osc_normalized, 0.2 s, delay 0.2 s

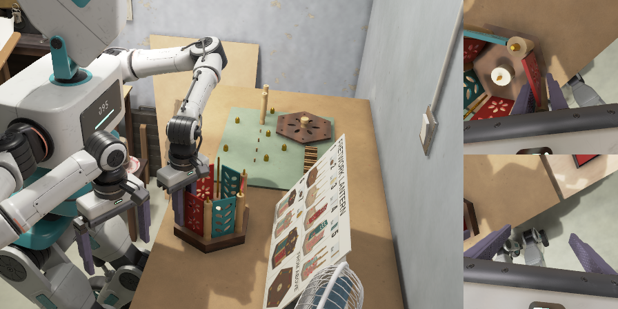R 319 -299 148, 0 0 -100, -50 -87 0, 128. L 381 -60 63, 1 -1 -100, -50 -87 0, 26. Base. Camera 735 -1008 948, -20 80 -56, 96 27 4

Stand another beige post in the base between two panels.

[0.000, 0.000, 0.000, 0.000, 0.000, 0.000, -1.00, -0.001, -0.001, 0.211, 0.000, 0.000, 0.000, 0.59, 0.000, 0.000, 0.000]
